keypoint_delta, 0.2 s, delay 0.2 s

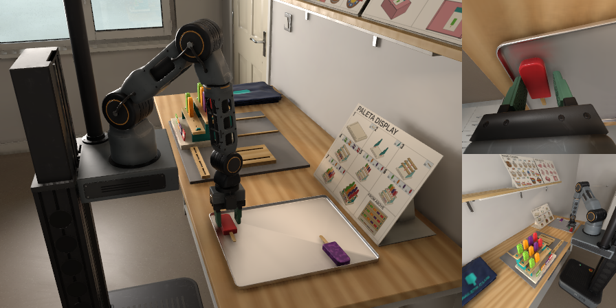R -18 746 1045, 1 100 -9, 97 1 25, 48. Base. Camera 775, -1 45 89, 100 1 0

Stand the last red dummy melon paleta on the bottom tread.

R501502499499500501499500501 B500500500
